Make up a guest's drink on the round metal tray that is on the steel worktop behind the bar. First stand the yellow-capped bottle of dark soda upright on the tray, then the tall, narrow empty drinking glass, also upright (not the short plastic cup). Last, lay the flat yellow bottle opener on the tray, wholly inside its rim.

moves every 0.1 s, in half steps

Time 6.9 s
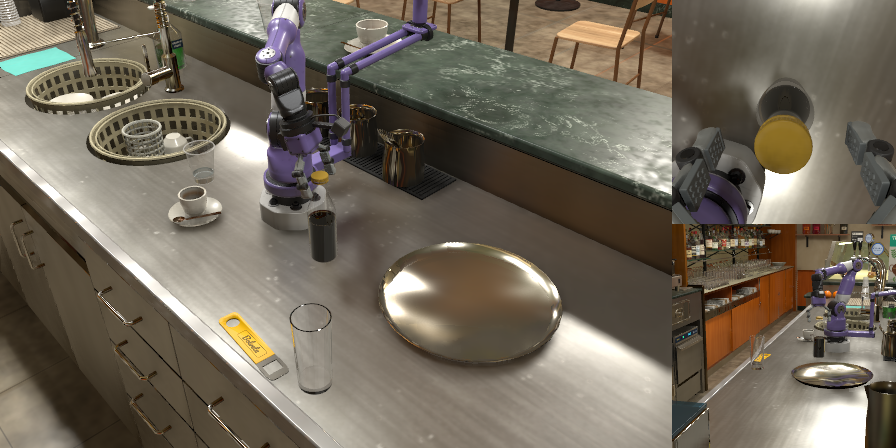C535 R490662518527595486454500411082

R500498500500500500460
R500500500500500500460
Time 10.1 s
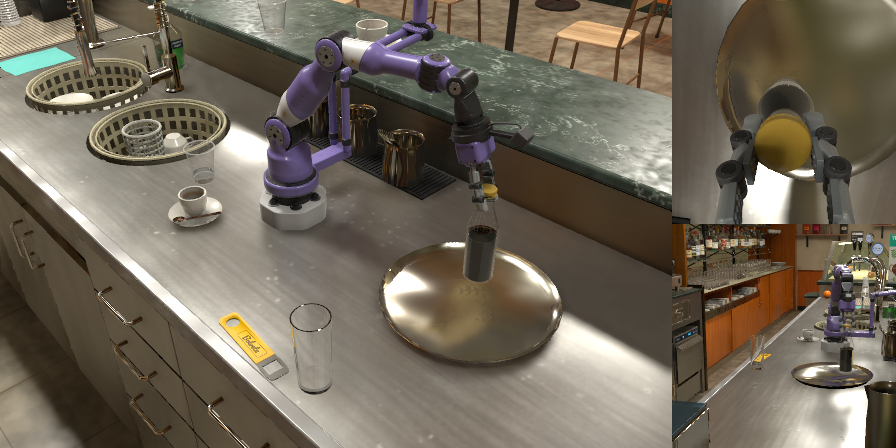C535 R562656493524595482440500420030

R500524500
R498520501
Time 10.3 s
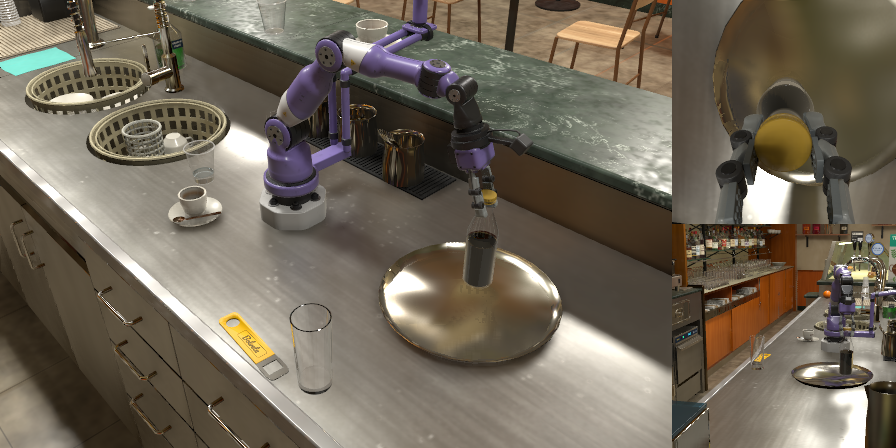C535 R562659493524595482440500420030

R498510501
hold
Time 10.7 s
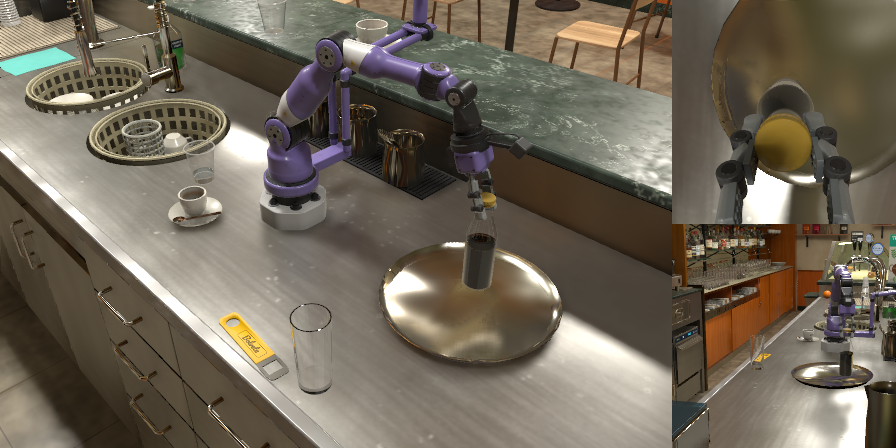C535 R562660493524595482440500420030

R500502500500500500540
R500500500500500500540
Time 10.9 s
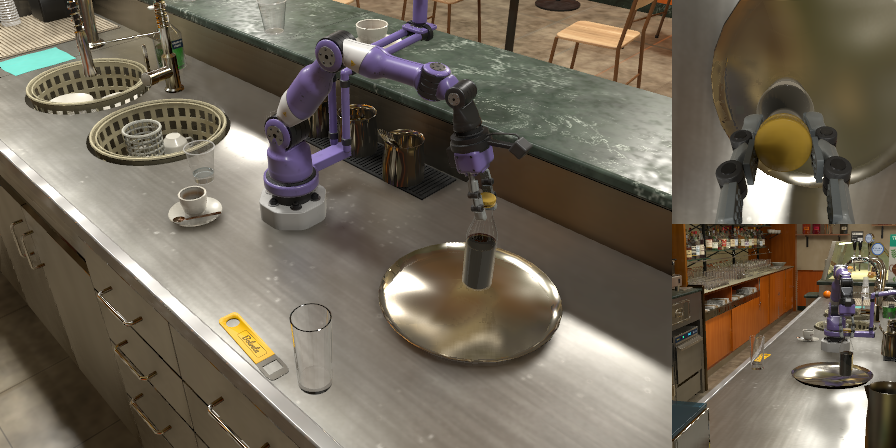C535 R562660493524595482440500420030

R500500500500500500540
R500500500500500500540
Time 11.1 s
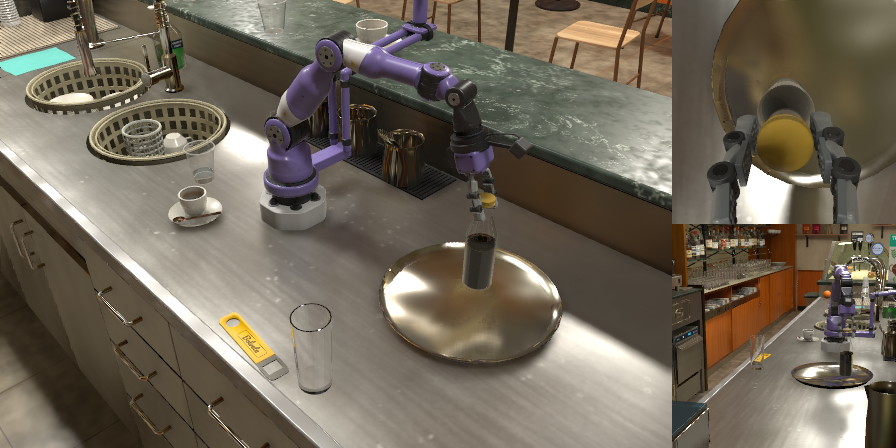C535 R562660493524595482440500420048

R500502500500500500540
R500502500500500500523
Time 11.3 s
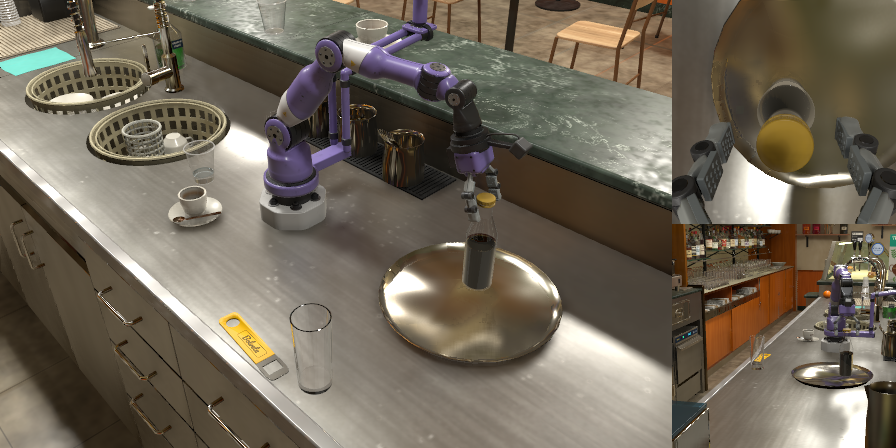C535 R562660493524595482440500420070

R500500500
hold
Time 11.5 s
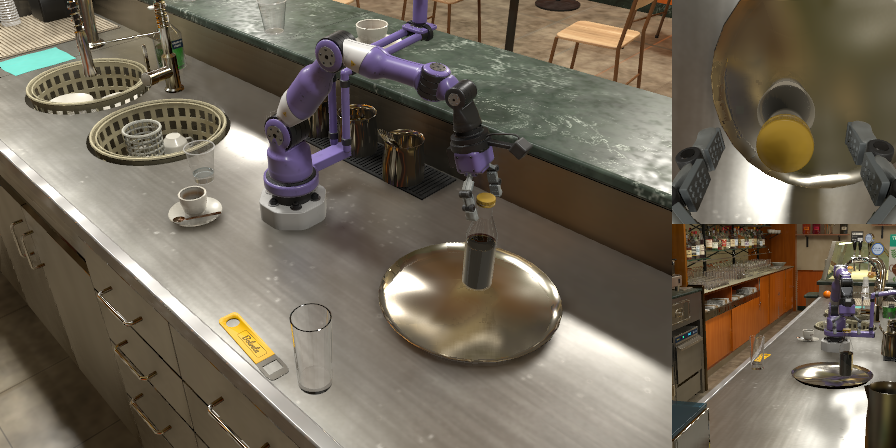C535 R562660493524595482440500420082

hold
R496488502
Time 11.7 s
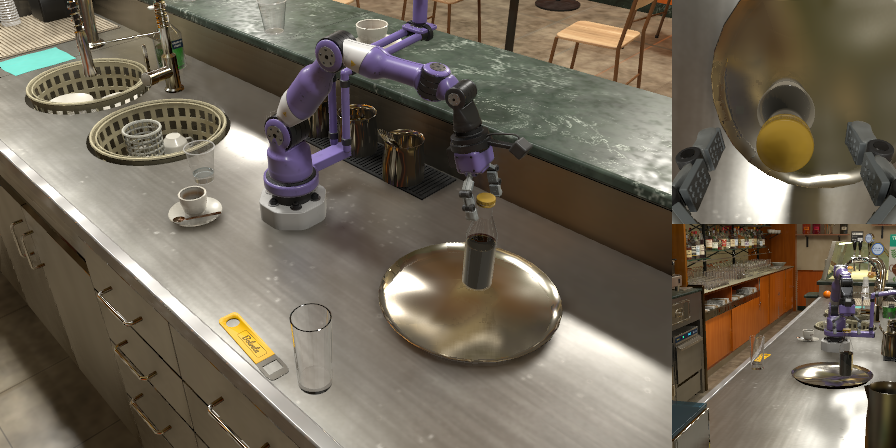C535 R562660493524595482440500420082

R492466506
R478446505500502500500
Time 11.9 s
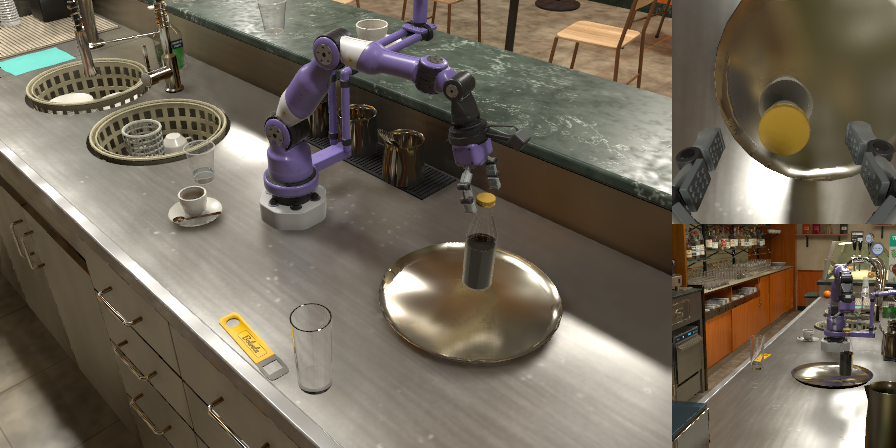C535 R561655494524595482440500420082

R457436496497508499500
R439450478496514495500
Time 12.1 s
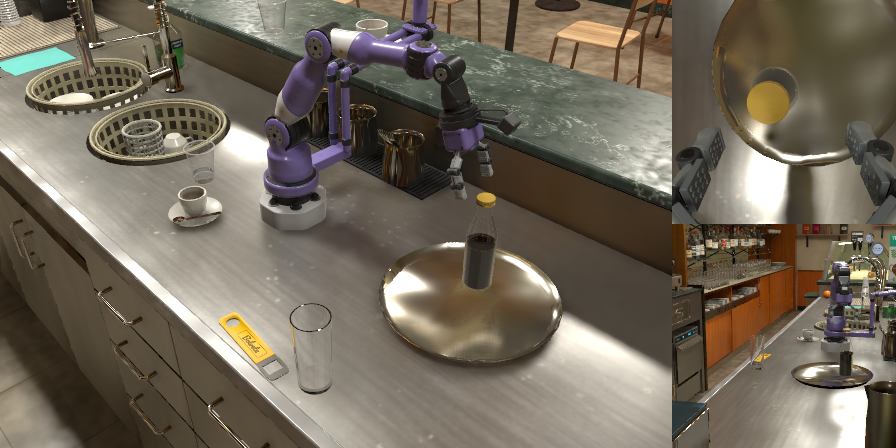C535 R555648493525595480437500422082

R427480459495522493500
R419504445493526494500
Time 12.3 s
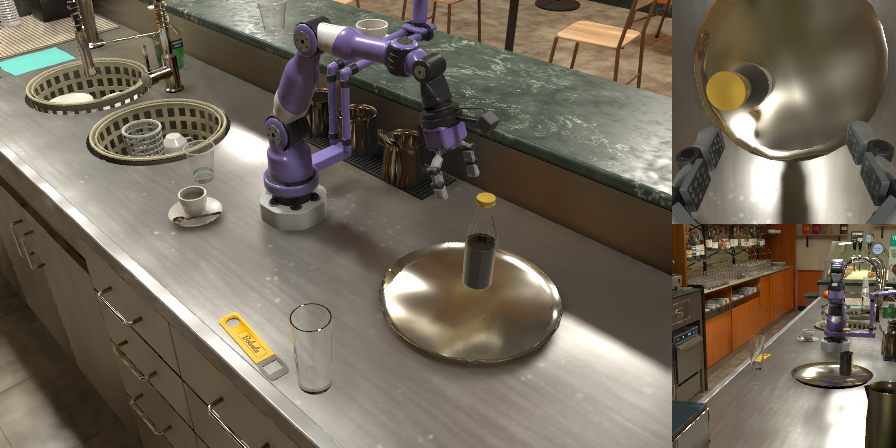C535 R547647487526594476431500428082

R417518441493528494500
R419524440493530494500
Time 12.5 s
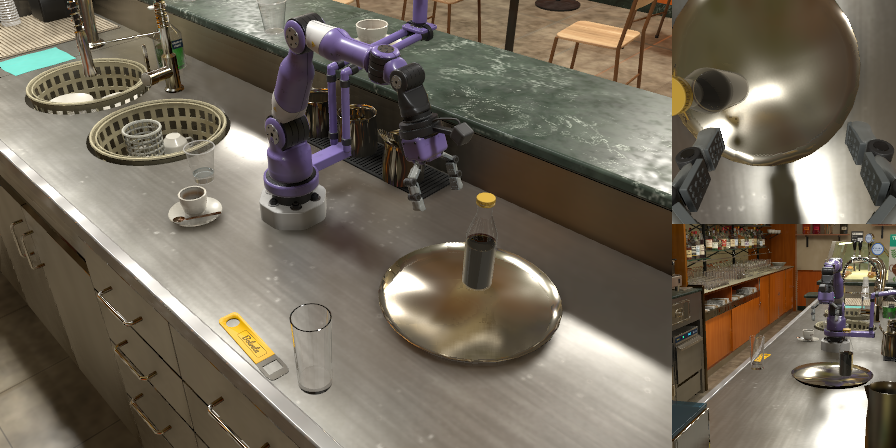C535 R538649481525592471423501436082

R418524438492530497500
R418524438492528497500
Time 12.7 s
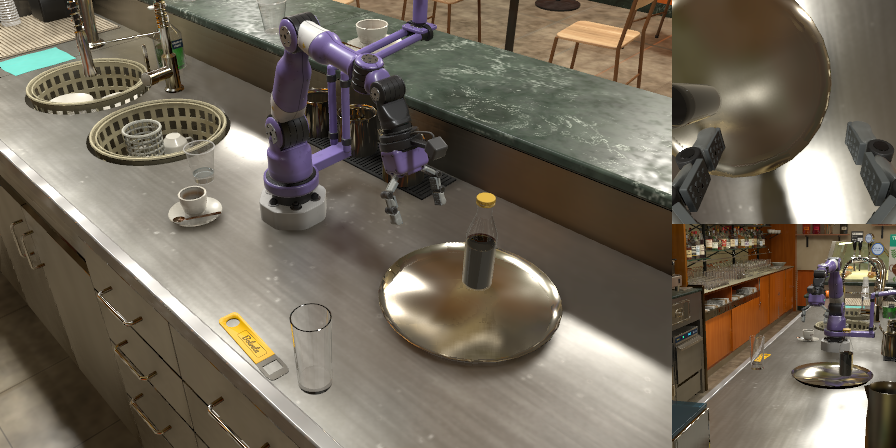C535 R529652474523591466417500444082

R418524438490528496500
R417524439490530496500
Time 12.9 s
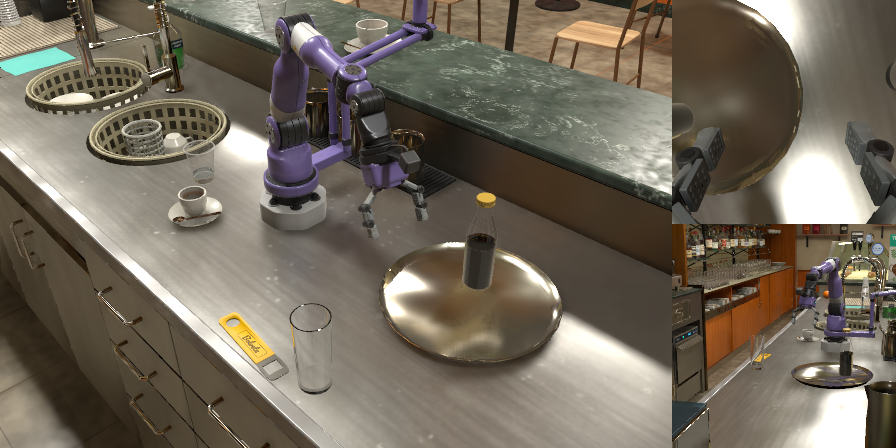C535 R520654468521589460411501453082

R417524439490528497500
R418524438490528497500
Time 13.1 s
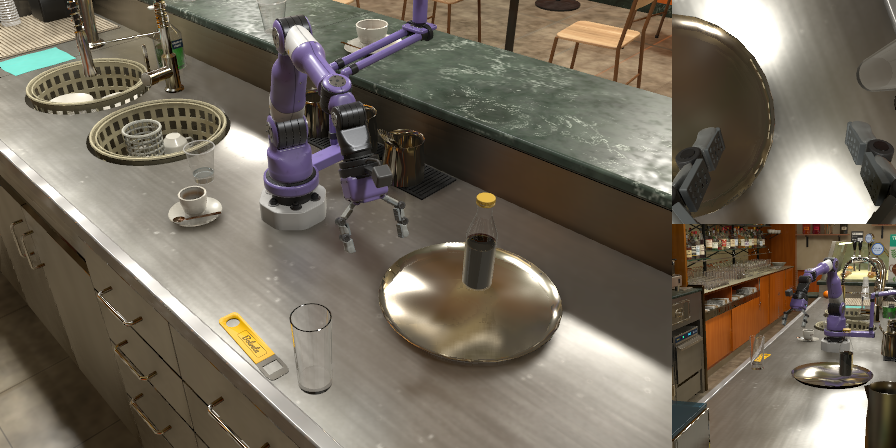C535 R511657461518588455407500463082

R418524438490528497500
R417524439490526497500
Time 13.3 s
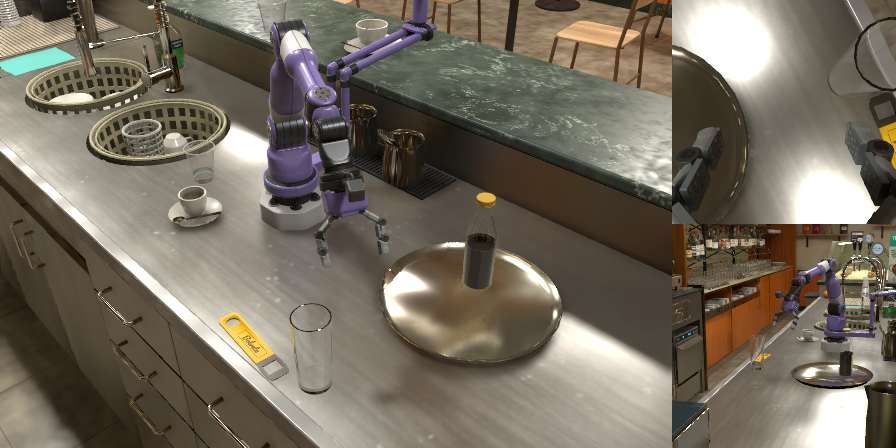C535 R502659454515586451404501472082

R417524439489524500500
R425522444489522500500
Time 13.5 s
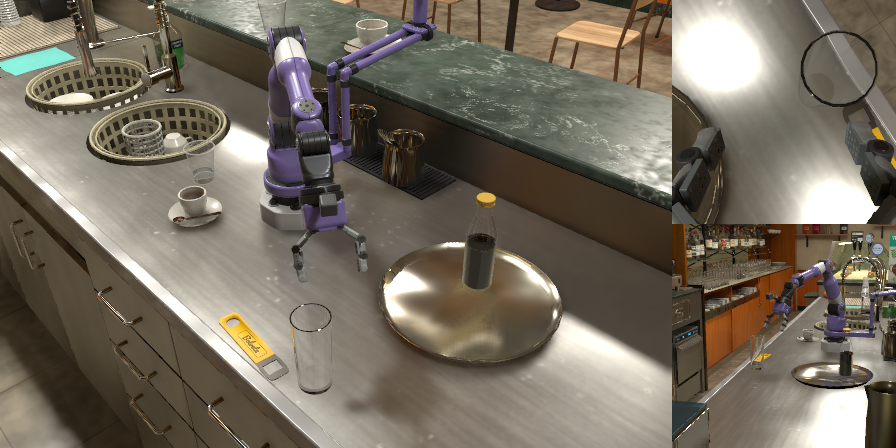C535 R493662448511584447402500481082

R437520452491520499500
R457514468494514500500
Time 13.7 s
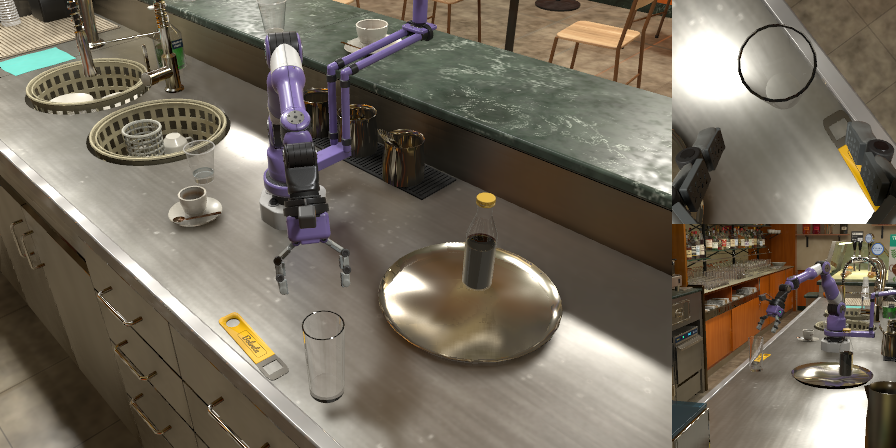C535 R487664443507582444401500487082

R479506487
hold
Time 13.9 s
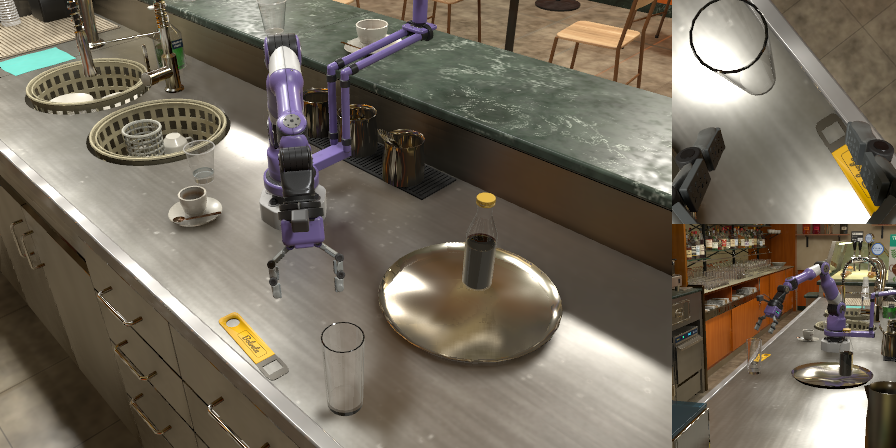C535 R486664442507582443401500488082

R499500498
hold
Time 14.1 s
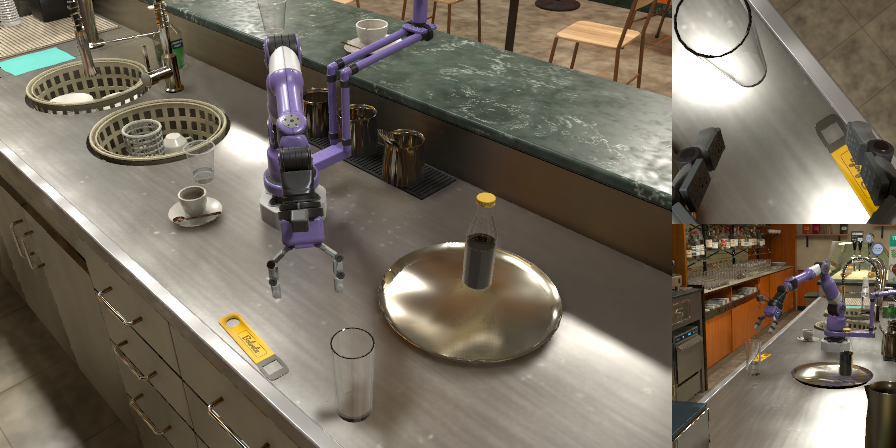C535 R486664442506582443401500488082

hold
R517504482
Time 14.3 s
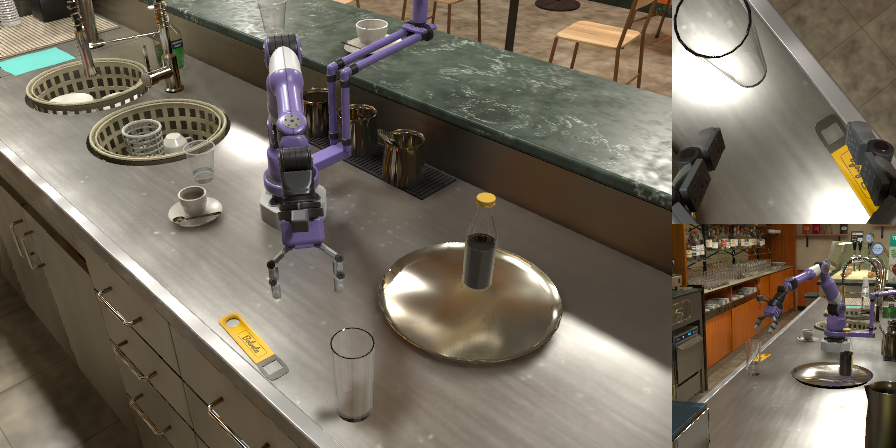C535 R486664442506582443401500489082

R535508464
R552512446
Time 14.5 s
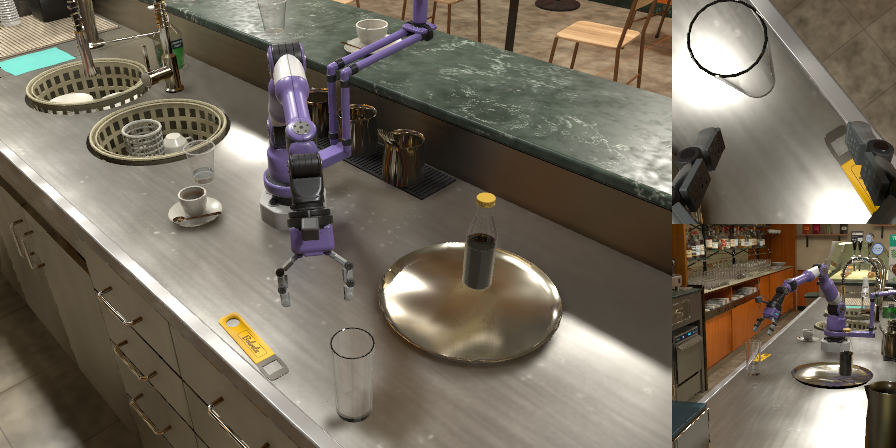C535 R491665437506582443401500489082

R560518434
R555530430
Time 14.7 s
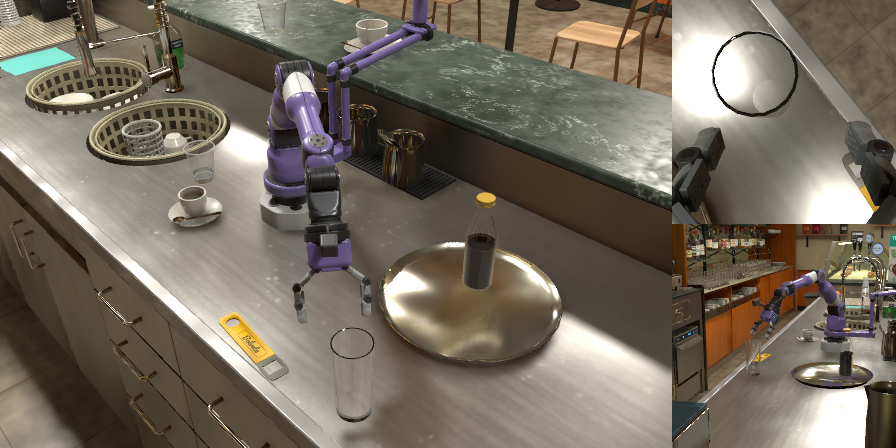C535 R497668429506582444401499489082

R544540434
R527542450
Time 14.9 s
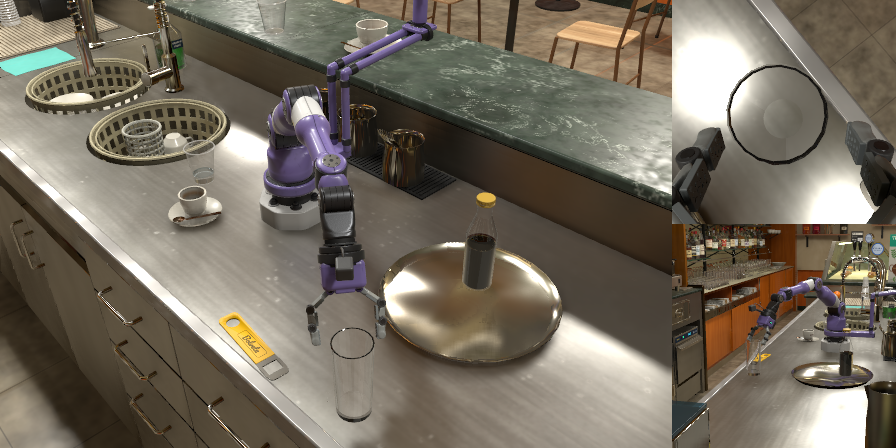C535 R501672423506582444401499489082

R510536468
R504522483
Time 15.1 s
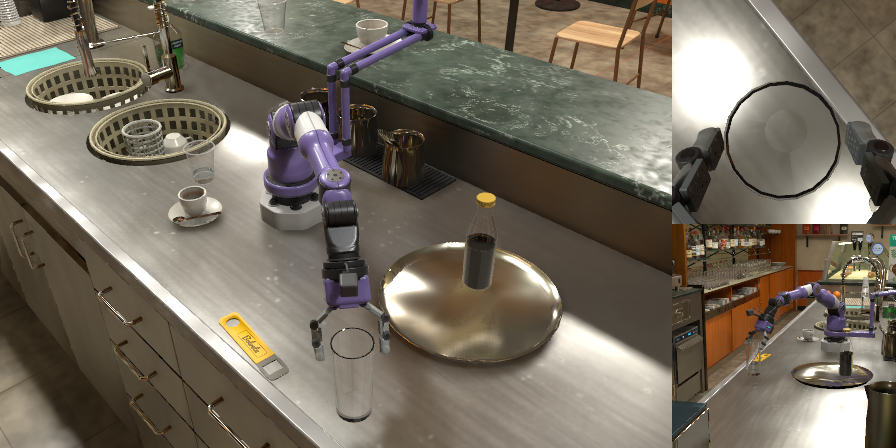C535 R502676420506582444401500489082

hold
hold
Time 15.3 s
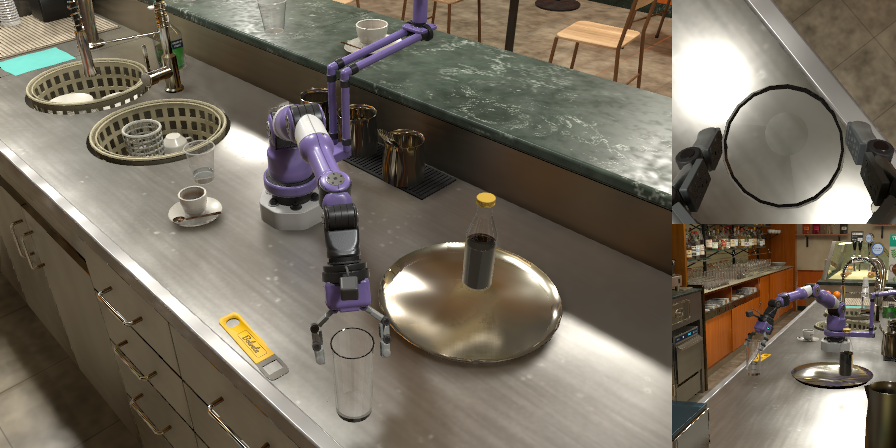C535 R502676420506582443401500489082

hold
R500500500499500498460
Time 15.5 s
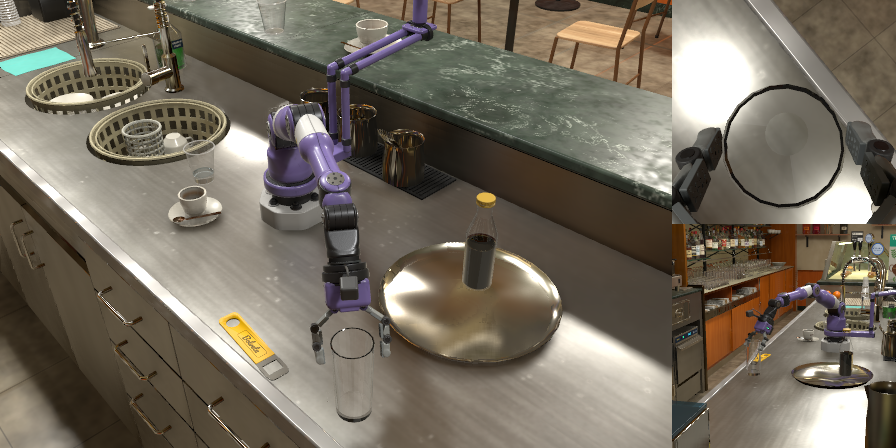C535 R502676420506582443401500488082

R500500500499500498460
R499500498500500500460
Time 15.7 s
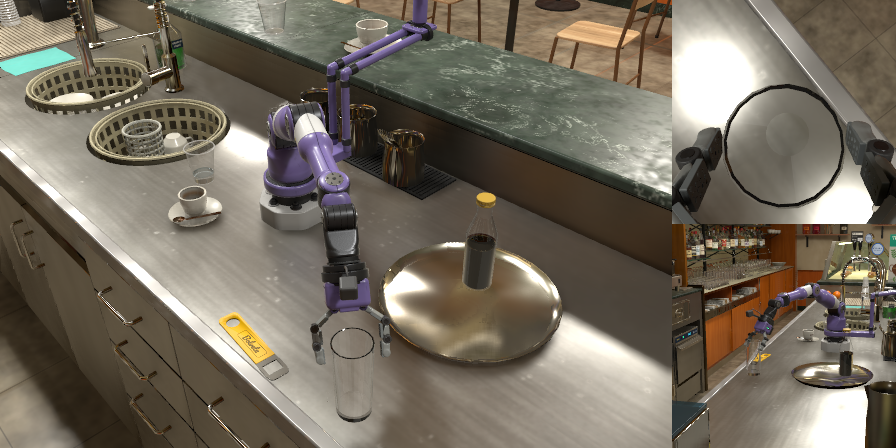C535 R502676420507582443401500488082

hold
R500500500500500500460
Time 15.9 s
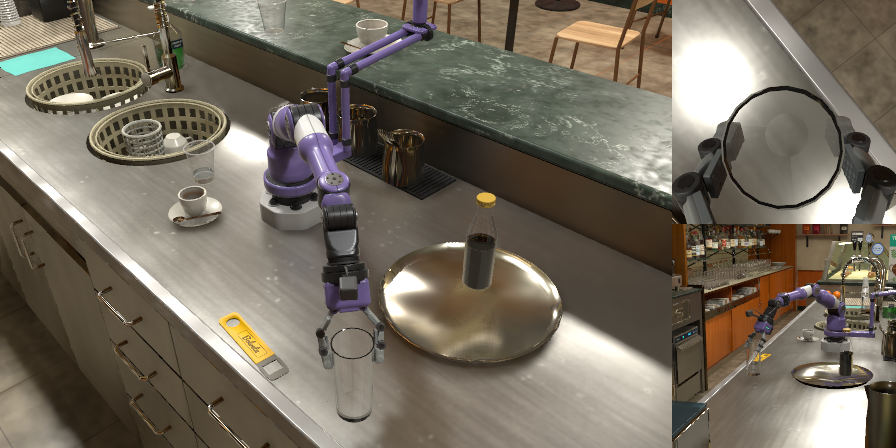C535 R502676419507582443401500488062

R501500502500500500460
R501504502500500500490
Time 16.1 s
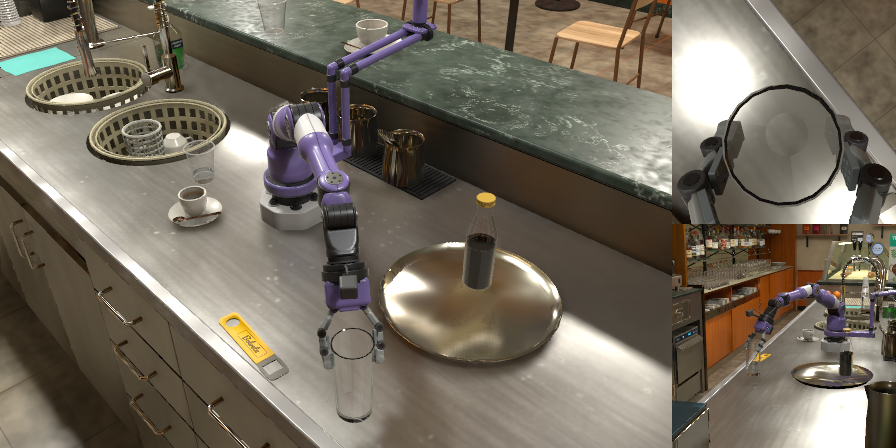C535 R502676419507582443401500488062

R500504500500500500490
R500490500500500500490
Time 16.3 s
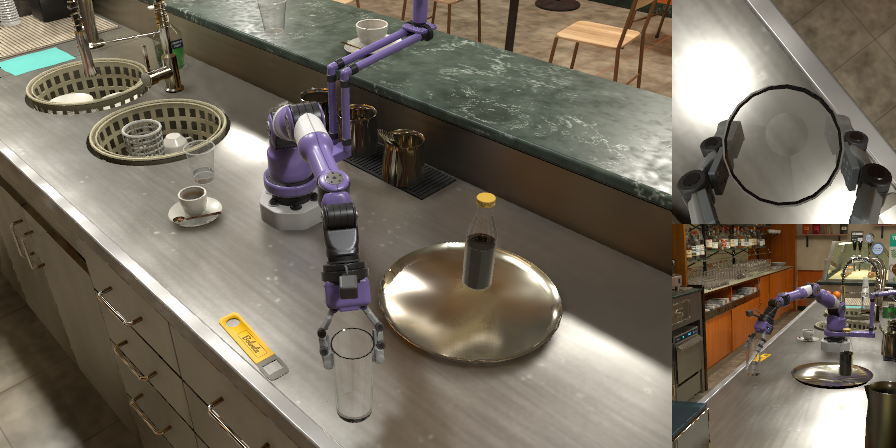C535 R502676420507582443401500488062

R500464500
R518444512500494500500
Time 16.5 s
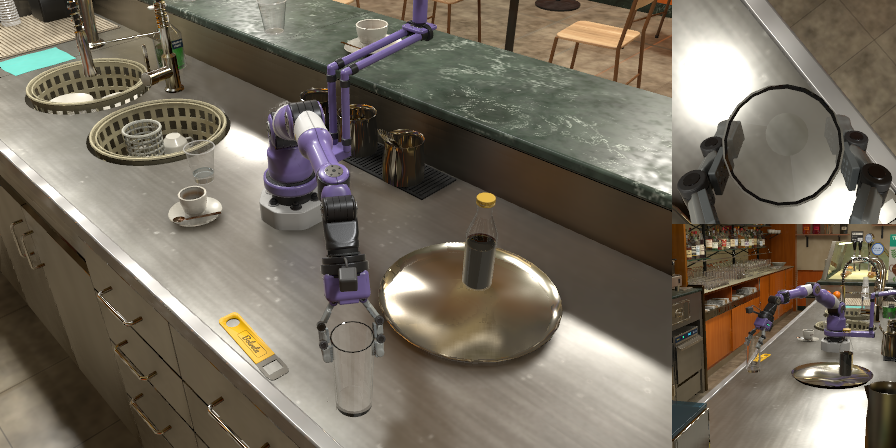C535 R503671420507582443401500488062

R548448537500486500500
R571464553500478500500
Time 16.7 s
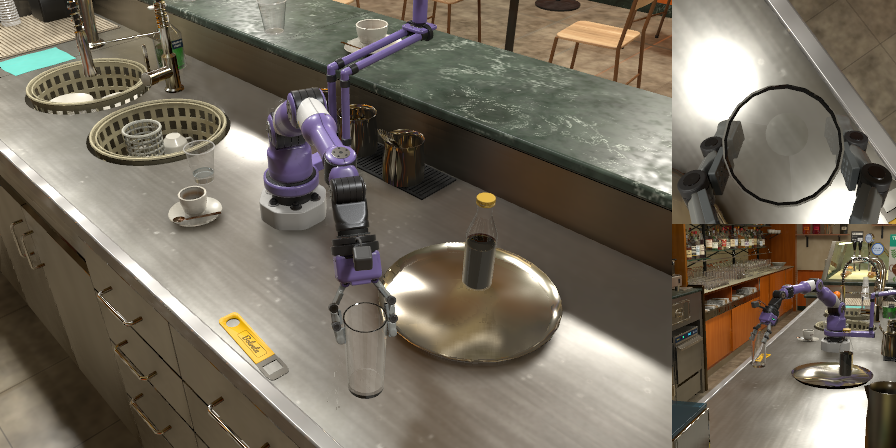C535 R509666425511582443402500482062

R582482562500474500500
R588494566500472500500
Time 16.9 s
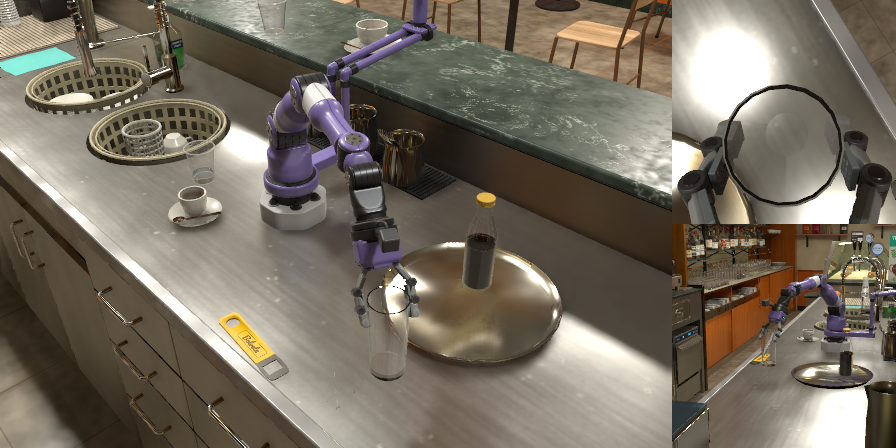C535 R518664432516582444404500472062

R588498568502472499500
R588500566502472499500
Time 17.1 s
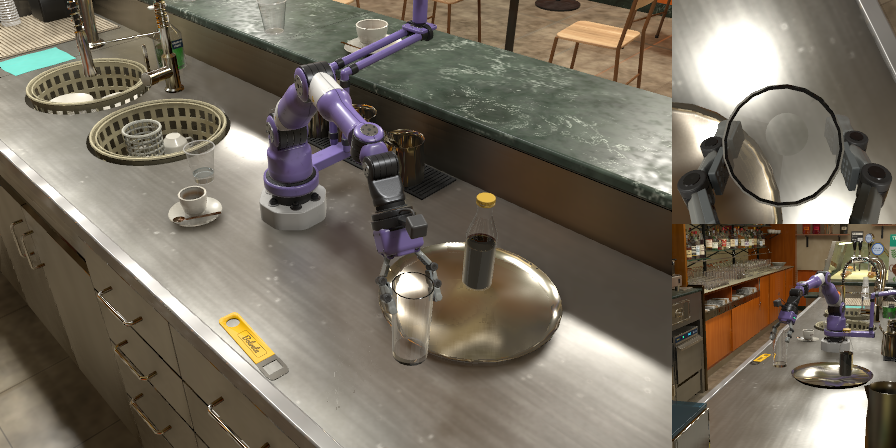C535 R528664439522582447408500462062

R588500566500472500500
R588500566500472500500
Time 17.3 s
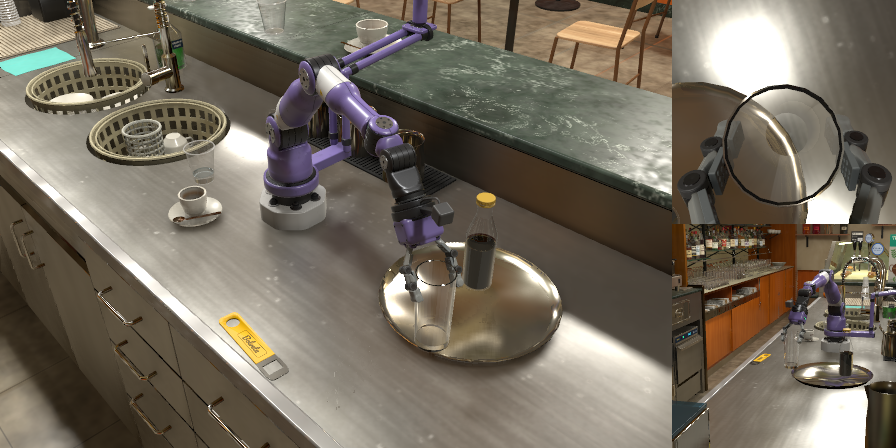C535 R537664446527582449412500452062

R586502566502472499500
R576512558502476499500
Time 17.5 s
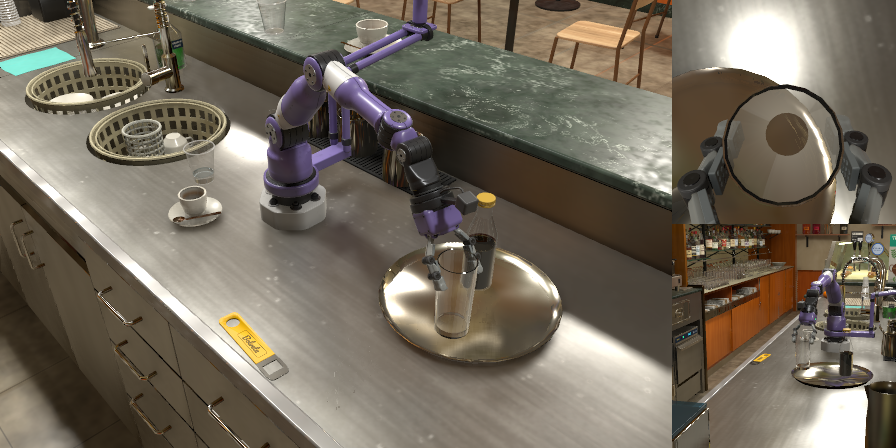C535 R546665453532582453417500444062

R554526543500482500500
R531526524500488500500
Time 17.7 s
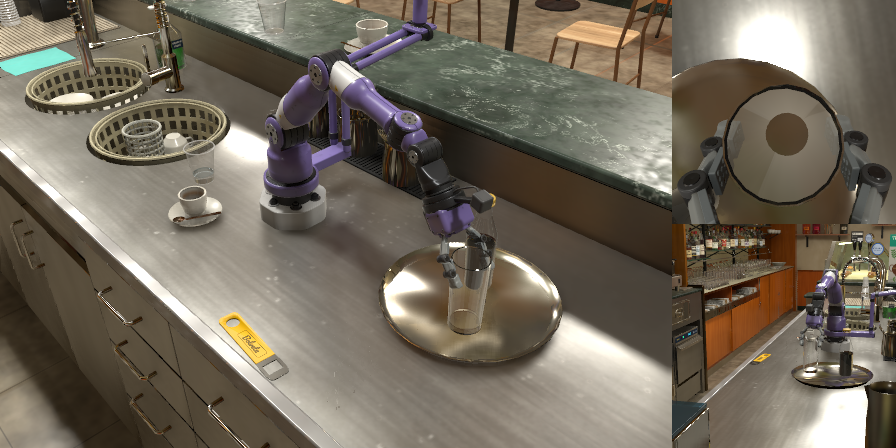C535 R552668457535582454421500439062

R513514510
hold
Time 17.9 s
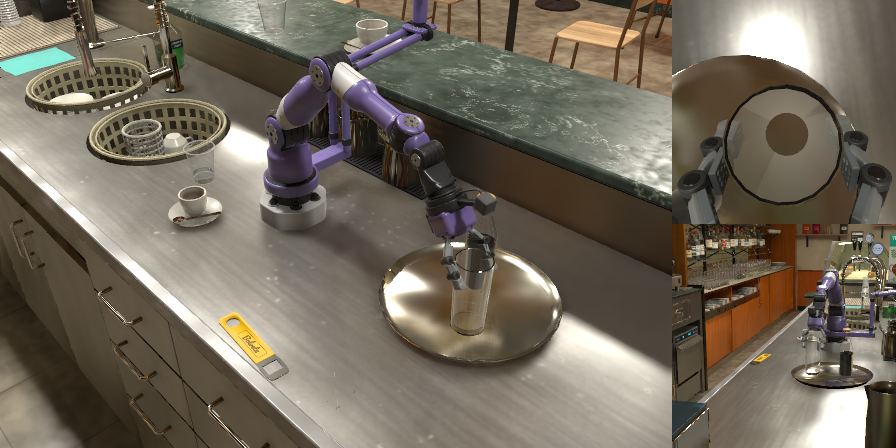C535 R552669458535582455421500438062

hold
hold
R499512498
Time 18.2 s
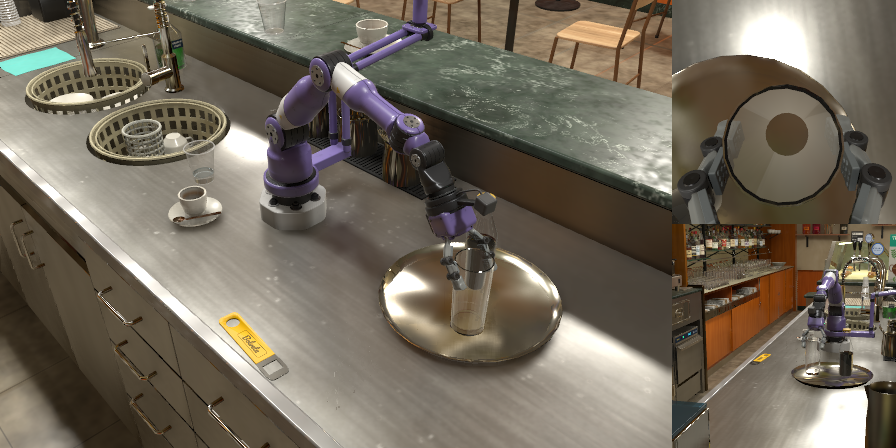C535 R552670458535582455421500438062

R499524498
R500526500
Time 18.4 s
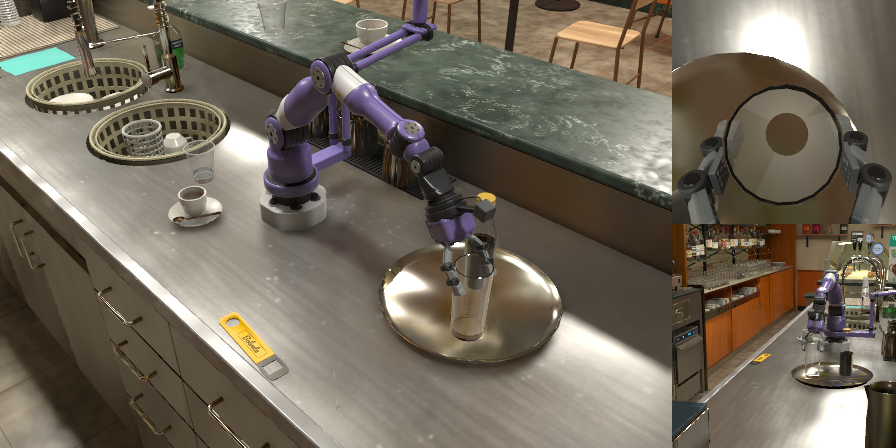C535 R552673457535582455421500438062

R498522501
R498512501
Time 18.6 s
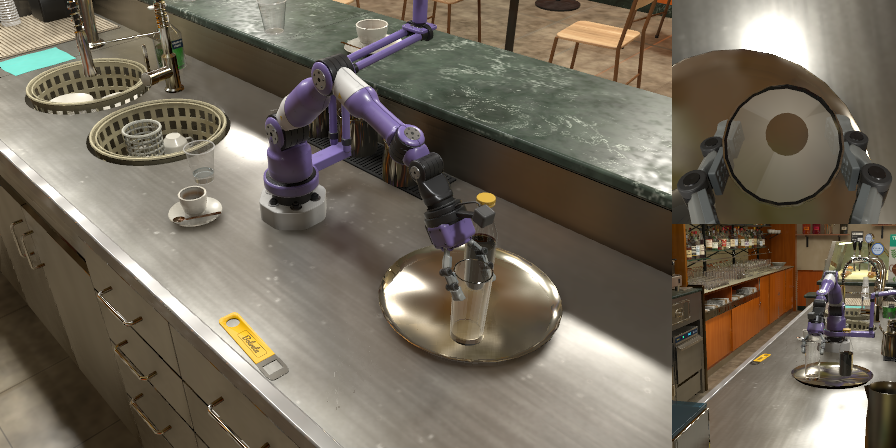C535 R552675457536582455421500438062

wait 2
R501504502500500500520
hold
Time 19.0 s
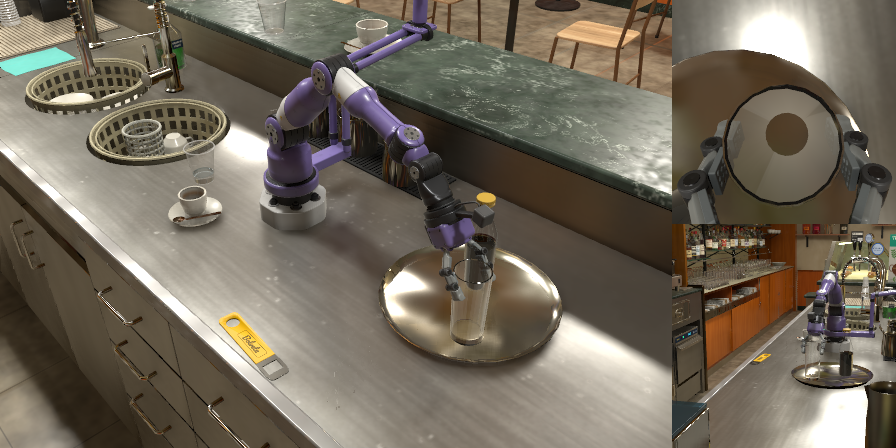C535 R552675457536582455421500438062

hold
R500504500
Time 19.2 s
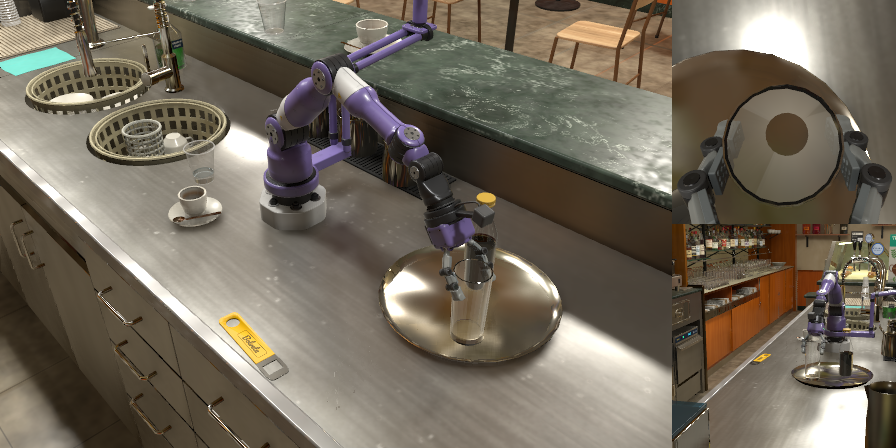C535 R552675457536582455421500438062

hold
hold
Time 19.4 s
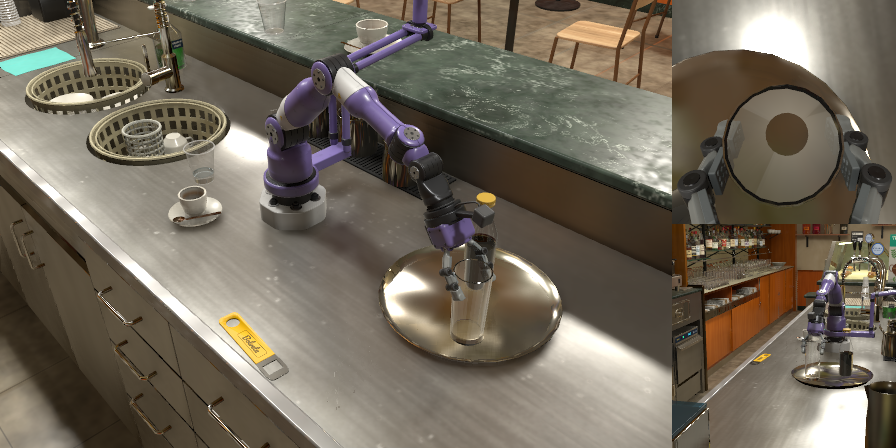C535 R552675457536582455421500438063

hold
hold
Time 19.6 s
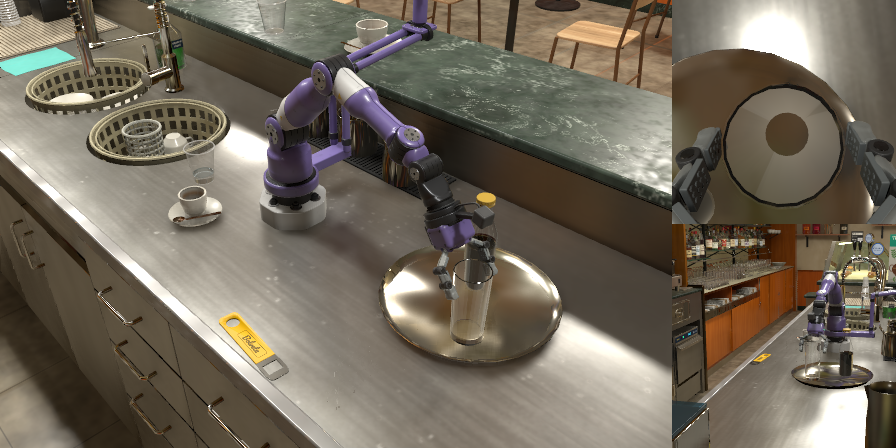C535 R552675457536582455421500438082

R499496503
R492480512
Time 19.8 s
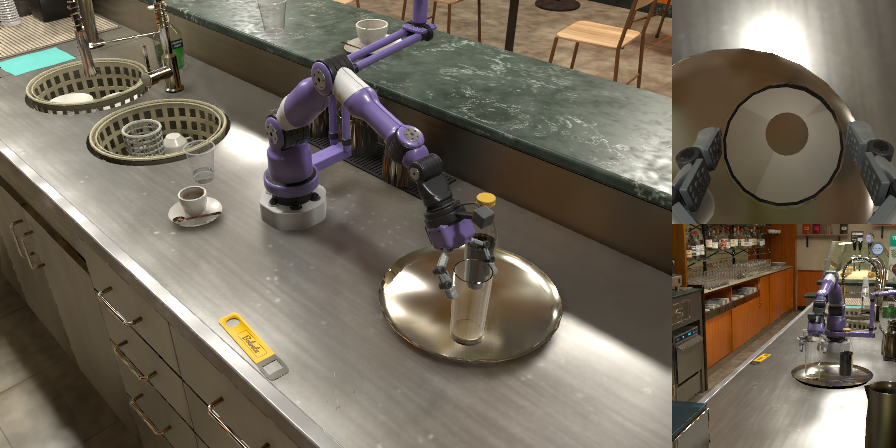C535 R552675458536582455421500438082

R479460522
R458450528502500504500
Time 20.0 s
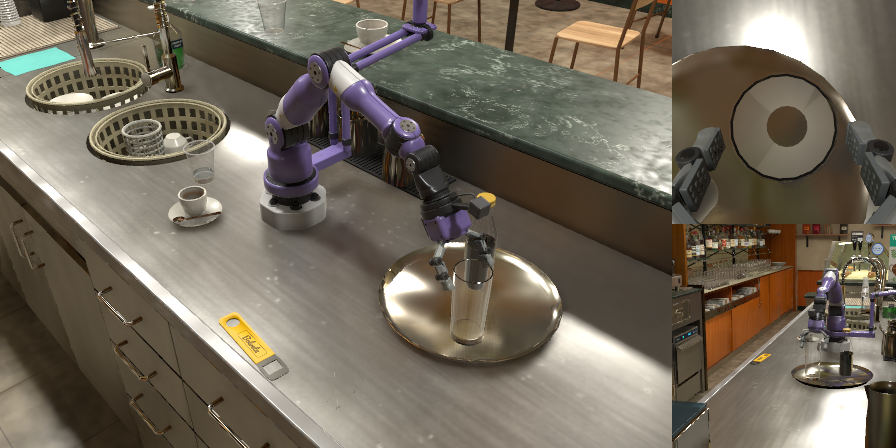C535 R550671460536582455421500438082

R436452528502500506500
R414474518503500507500
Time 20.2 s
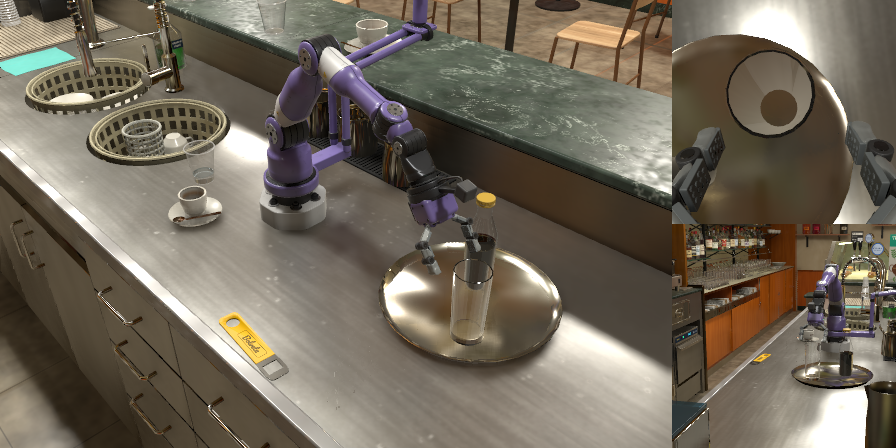C535 R543665463534583455421499438082

R401502506506500510500
R398520499507502512500
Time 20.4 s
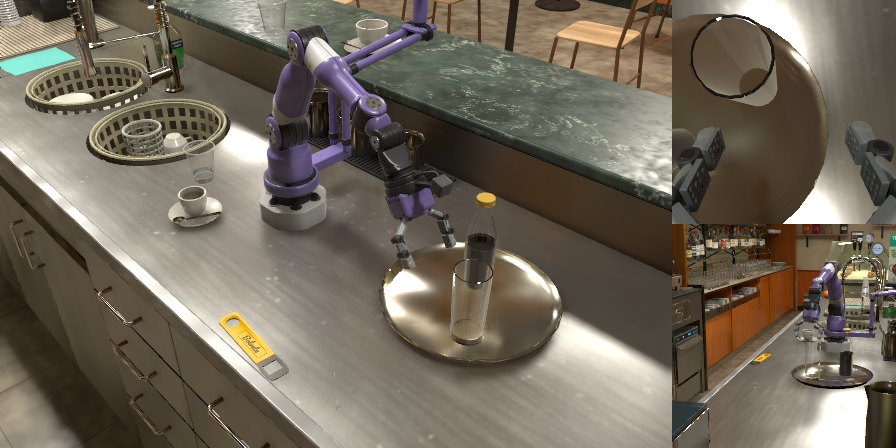C535 R533665464532584457421498438082

R398526494506504510500
R397530492508504510500
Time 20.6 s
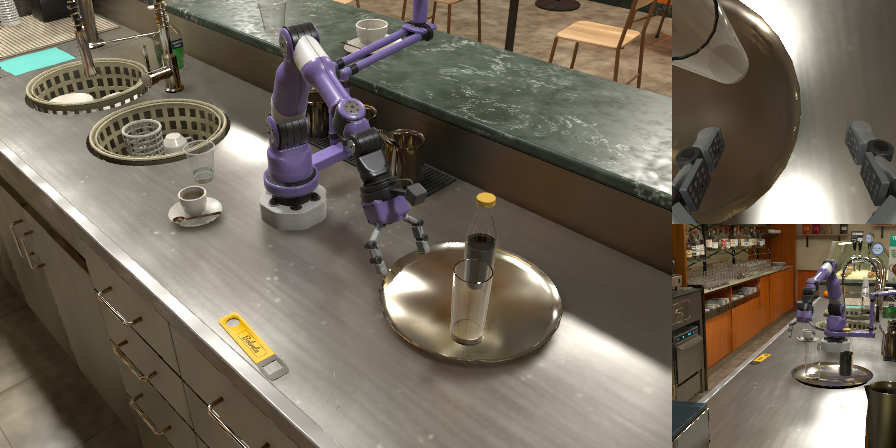C535 R522668464528586458421496439082

R397530491510506509500
R397530492509506507500
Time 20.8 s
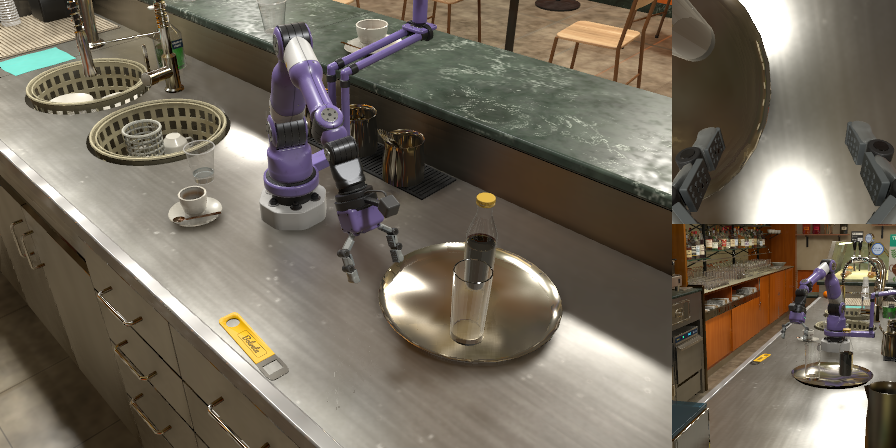C535 R511671463525589461420496440082

R397530492507506506500
R397530492507508506500
